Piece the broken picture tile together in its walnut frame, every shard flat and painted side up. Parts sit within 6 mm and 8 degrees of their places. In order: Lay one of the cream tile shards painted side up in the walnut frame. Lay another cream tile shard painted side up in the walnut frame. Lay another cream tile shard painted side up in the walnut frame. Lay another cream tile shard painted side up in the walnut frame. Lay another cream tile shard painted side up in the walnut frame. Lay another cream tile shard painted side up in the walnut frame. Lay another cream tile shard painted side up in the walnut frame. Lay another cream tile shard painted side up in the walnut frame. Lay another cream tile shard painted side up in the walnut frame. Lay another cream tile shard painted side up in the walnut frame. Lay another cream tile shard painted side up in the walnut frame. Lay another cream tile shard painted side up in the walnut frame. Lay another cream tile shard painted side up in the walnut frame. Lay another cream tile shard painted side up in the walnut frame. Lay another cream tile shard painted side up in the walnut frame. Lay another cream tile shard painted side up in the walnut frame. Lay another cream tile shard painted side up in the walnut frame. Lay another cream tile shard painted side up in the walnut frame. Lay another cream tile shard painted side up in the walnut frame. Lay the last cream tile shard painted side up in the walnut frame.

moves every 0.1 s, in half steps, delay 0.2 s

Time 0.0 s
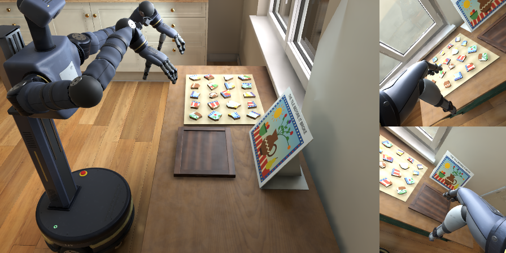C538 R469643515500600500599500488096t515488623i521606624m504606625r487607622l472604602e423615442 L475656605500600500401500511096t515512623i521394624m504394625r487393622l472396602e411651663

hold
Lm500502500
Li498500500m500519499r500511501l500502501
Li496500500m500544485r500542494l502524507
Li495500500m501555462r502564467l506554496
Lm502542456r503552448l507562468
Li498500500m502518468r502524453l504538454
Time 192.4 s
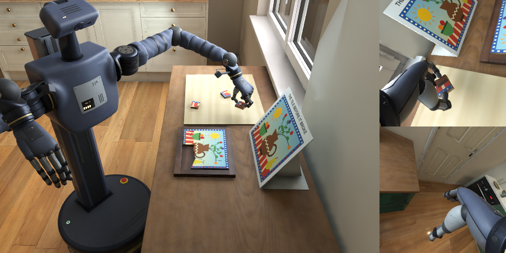C538 R408644394500600500576500435096t515488623i521606624m504606625r487607622l472604602e321635395 L559705554500600501427499568025t516481607i517426608m506455562r490457556l478458550e481643620

L422498389499472499500
L414498395499472499500
L406500401500470500500
L401500407500470500500e557516433
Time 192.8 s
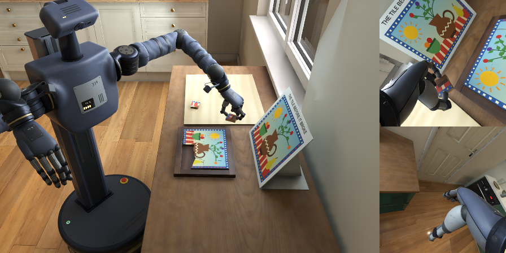C538 R408644394500600500576500435096t515488623i521606624m504606625r487607622l472604602e321635395 L544705528500600500415500553025t516481607i517426608m506455562r490457556l478458550e487644614

L396502413500472500500e560514420
L392506420500472500500
L392514429499474501500
L400518438499476501500
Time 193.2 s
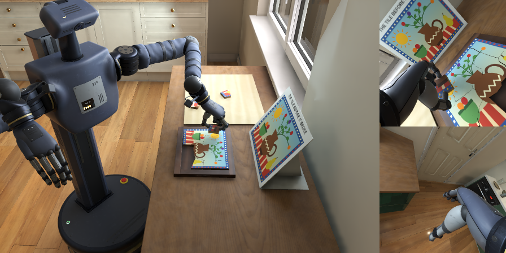C538 R408644394500600500576500435096t515488623i521606624m504606625r487607622l472604602e321635395 L522705509500600500406500534025t516481607i517426608m506455562r490457556l478458550e499648601

L415520449501480501500
L430522462501484501500e522530402
L449522473501488501500e513522428
L466520484501492501500e506518451
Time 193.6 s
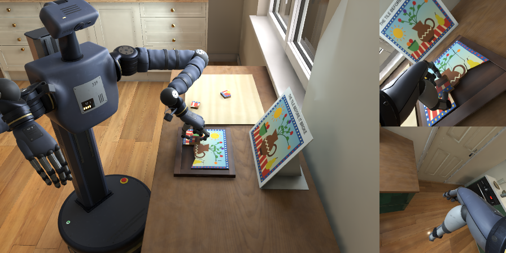C538 R408644394500600500576500435096t515488623i521606624m504606625r487607622l472604602e321635395 L502709496500600500402500518025t516481607i517426608m506455562r490457556l478458550e509655577

L484512491e503510476
hold
hold
hold
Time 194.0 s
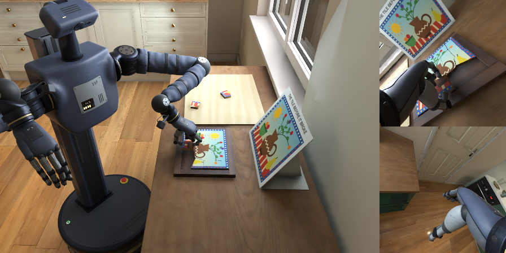C538 R408644394500600500576500435096t515488623i521606624m504606625r487607622l472604602e321635395 L495712493500600500401500513025t516481607i517426608m506455562r490457556l478458550e511658566

L499502501497500500500
L499506501493498502500
L497508503495498503500
L499510501
L500508500
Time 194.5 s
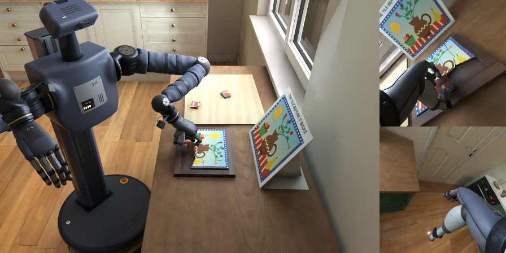C538 R408644394500600500576500435096t515488623i521606624m504606625r487607622l472604602e321635395 L495713493499600498401499512025t516481607i517426608m506455562r490457556l478458550e510659567

L503508503
L504508504
L503508503
L500506503
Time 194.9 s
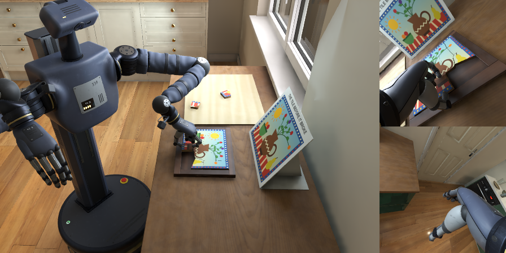C538 R408644394500600500576500435096t515488623i521606624m504606625r487607622l472604602e321635395 L495715493498600497401498512025t516481607i517426608m506455562r490457556l478458550e510660568

L499506501
L499504501
hold
hold
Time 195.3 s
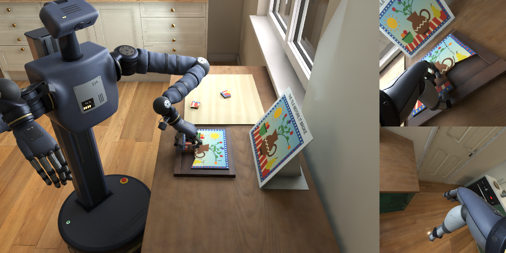C538 R408644394500600500576500435096t515488623i521606624m504606625r487607622l472604602e321635395 L496716494498600497401498512025t516481607i517426608m506455562r490457556l478458550e510660569

Lt500497499i500503499
Lt499500500i500501500
Lt499502500i500498500
hold
Lt500501500
hold
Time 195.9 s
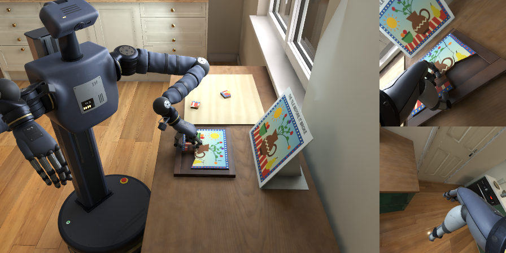C538 R408644394500600500576500435096t515488623i521606624m504606625r487607622l472604602e321635395 L496717494498600497401498512026t516481607i517426608m506455562r490457556l478458550e510660569

Lt501499500
L500492500
L500474500
L502462507500504500500m500501504r500502504l500501503
L507462519500512500500m500501506
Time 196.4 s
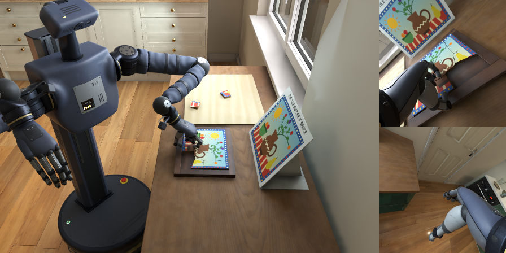C538 R408644394500600500576500435096t515488623i521606624m504606625r487607622l472604602e321635395 L496715494498600497401498512027t516482607i517424608m506455562r490457556l478458550e510660569

L515464537500522500500t499504502i499496502m500499507r500502507l501502506
L523466555500534500500m500500506r500500504l500501503
L529472576500546500500i499497501m500500506r500500504l501502503
L530480593501558501500m500501504l501501503
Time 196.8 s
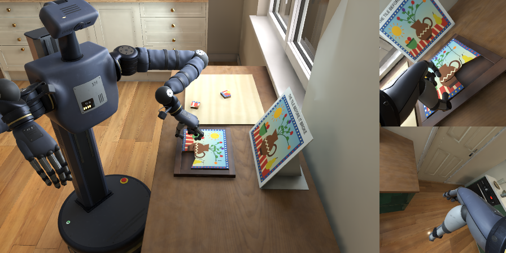C538 R408644394500600500576500435096t515488623i521606624m504606625r487607622l472604602e321635395 L498707499498600497403499524030t516484608i516422609m506456569r490459561l478460555e509655577

L527486599500562500500r500500502
L523492595500558500500m500500501r500500502
L520498589500554500500l500500501
L516500584500552500500r500501501l500500501
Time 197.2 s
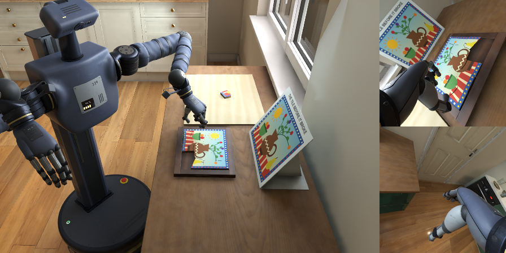C538 R408643394500600500576500435096t515488623i521606624m504606625r487607622l472604602e321635395 L504703519497600499421498561032t516486609i516420609m506456574r490459564l479461558e490645611

L513500579499548499500
L510500576499546499500
L509502575500546500500
L506504575500546500500
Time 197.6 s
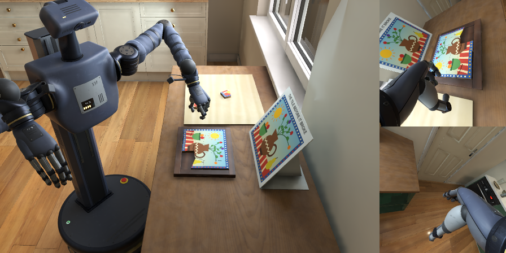C538 R408644394500600500576500435096t515488623i521606624m504606625r487607622l472604602e321635395 L507703537498600500449499586032t516486609i516420609m506456574r490460566l479461559e467637628

L502506576500548500500
L499508579500550500500
L496514590500556500500e471524512
L492520597499560499500
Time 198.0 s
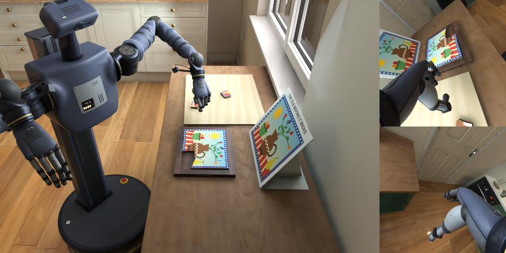C538 R408644394500600500576500435096t515488623i521606624m504606625r487607622l472604602e321635395 L508704553499600501480499598032t516486609i516420609m506456574r490460566l479461559e456634632

L488524589499556499500
L489528573500546500500
L490530553501532501500
L494528534501520501500
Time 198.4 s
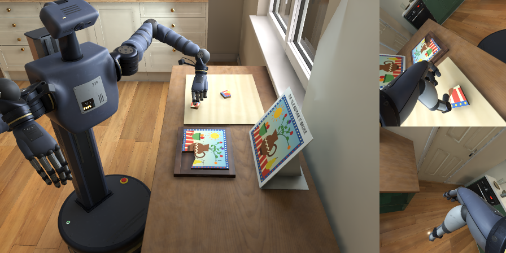C538 R408643394500600500576500435096t515488623i521606624m504606625r487607622l472604602e321635395 L506708572500600499520500598032t516486609i516420609m506456574r490460566l479461559e450638634

L497516516501512501500
hold
hold
hold
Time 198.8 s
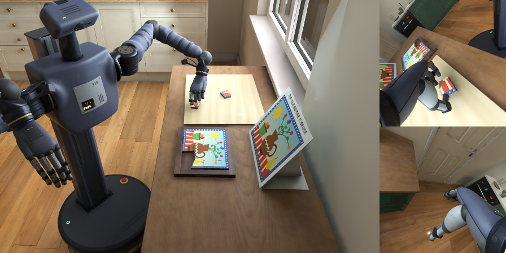C538 R408643394500600500576500435096t515488623i521606624m504606625r487607622l472604602e321635395 L505713579500600500533500594032t516486609i516420609m506456574r490460566l479461559e451639634

L500500500
L500506500500498500500
L501516499
L501520499500498500500
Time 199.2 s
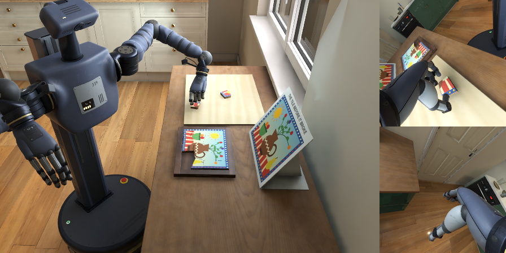C538 R408644394500600500576500435096t515488623i521606624m504606625r487607622l472604602e321635395 L505713579500600500533500594032t516486609i516420609m506456574r490460566l479461559e452639634

L500520500
L500514500
L500510500
hold
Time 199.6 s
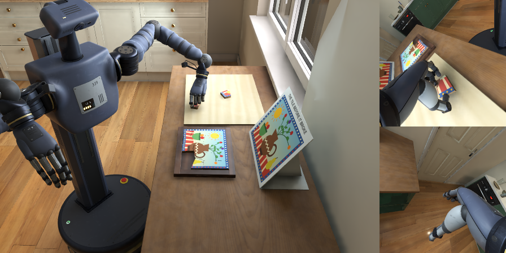C538 R408644394500600500576500435096t515488623i521606624m504606625r487607622l472604602e321635395 L505717579499600500532500595032t516486609i516420609m506456574r490460566l479461559e453639634

L500502500
Lt501497497i501504498
Lt501495497i501505498
hold
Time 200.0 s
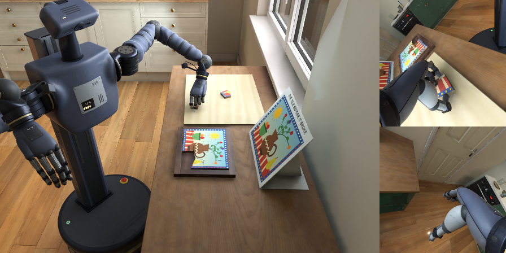C538 R408644394500600500576500435096t515488623i521606624m504606625r487607622l472604602e321635395 L505718579500600500532500595032t516486609i516420609m506456574r490460566l479461559e453639634

Lt500499500i500501500
Lt499497499i500504499m500500499
Lt500495499i501506498m500500497r500500497l500500498
Lt500494499i501507498l501500497
Li501508498m500500497
Lm500500497r500500497l501499497
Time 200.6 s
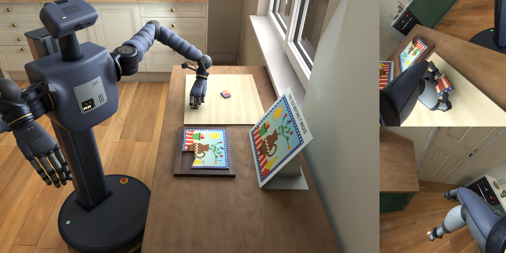C538 R408644394500600500576500435096t515488623i521606624m504606625r487607622l472604602e321635395 L505718579500600500532500595028t517483607i516423608m506456573r490460565l479461559e453639634

Lt500493498m500500497
Lm500500497r500500497l500500498
Lm500500497r499500497l500500498
L500496500
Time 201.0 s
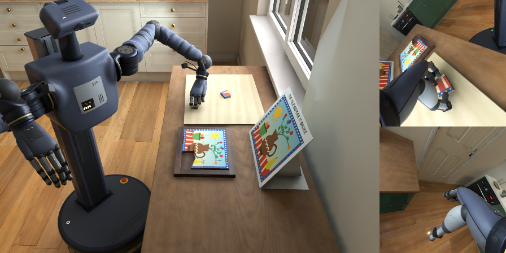C538 R408644394500600500576500435096t515488623i521606624m504606625r487607622l472604602e321635395 L505718578500600500532500595028t517483607i516423608m506456569r491460561l480460555e453639634

L500490500m500500497r500499497l500499498
L500480500
L500472497
L501466487500492500500m500499498r499499499l500499499
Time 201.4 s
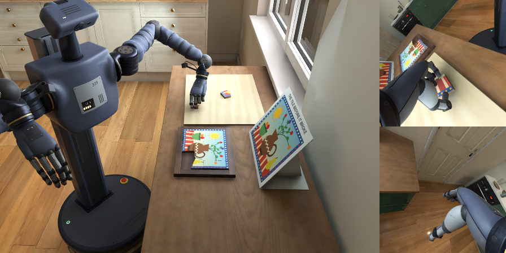C538 R408644394500600500576500435096t515488623i521606624m504606625r487607622l472604602e321635395 L505717579499600500532500595028t517482607i516423608m506456566r490460558l479460553e453639634

L505464473500484500500
L508464451500474500500
L511468433500464500500t499494498r500499499l500499499
L512476414501452499500
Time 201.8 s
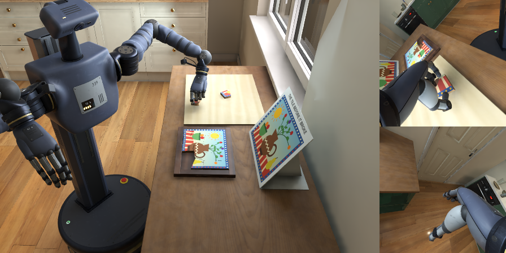C538 R408643394500600500576500435096t515488623i521606624m504606625r487607622l472604602e321635395 L506710576500600500527500596028t517482607i516423608m506455563r490459557l478459552e451638634

L511482400501444499500e522488493
L505490403500446500500e532482488
L502496413499452499500e539476483
L501500421499456499500e544482480
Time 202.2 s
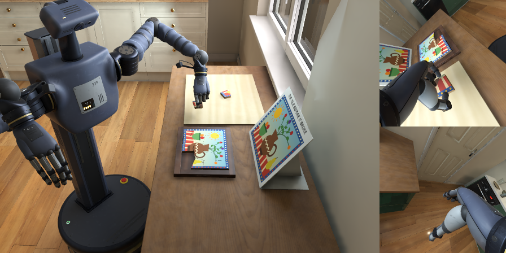C538 R408643394500600500576500435096t515488623i521606624m504606625r487607622l472604602e321635395 L508705558500600501493499600028t517482607i516423608m506455563r490458556l478458551e454636633

L500500422499458499500e551498478
L497500425499458499500e554512478
L496498427499458499500e561528471
L493498424500456500500
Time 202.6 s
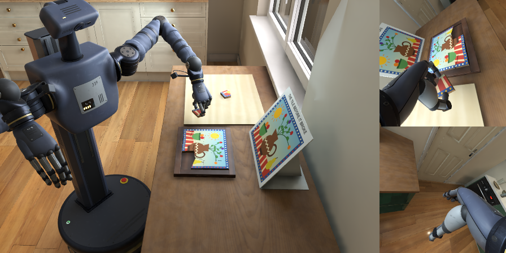C538 R408644394500600500576500435096t515488623i521606624m504606625r487607622l472604602e321635395 L509705540499600501461499592028t517482607i516423608m506455563r490458556l478458551e464633629

L491500414500450500500
L489500407499446499500
L483502399500442497500
L477504394501438499500
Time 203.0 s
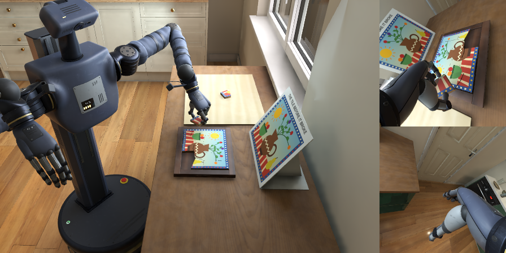C538 R408643394500600500576500435096t515488623i521606624m504606625r487607622l472604602e321635395 L507705523499600501433499574028t517482607i516423608m506455563r490458556l478458551e480641620

L472510393500438500500
L471516397500440500500e572564307
L469518411501448499500
L470520428501456499500e518538353
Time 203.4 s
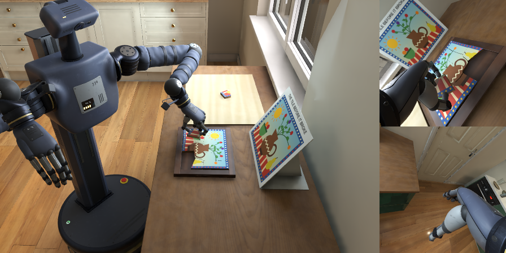C538 R409644394500600500576500435096t515488623i521606624m504606625r487607622l472604602e321635395 L502706501499600499408499539028t517482607i516423608m506455563r490458556l478458551e504656589

L476524449501468499500e508516395
L485522465501478499500e504498429
L493516481500488500500e502494462
hold
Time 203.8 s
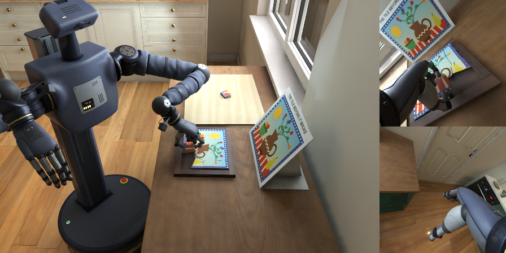C538 R408644394500600500576500435096t515488623i521606624m504606625r487607622l472604602e321635395 L497710485500600499400500507028t517482607i516423608m506455563r490458556l478458551e510664558

hold
L499498501
hold
hold
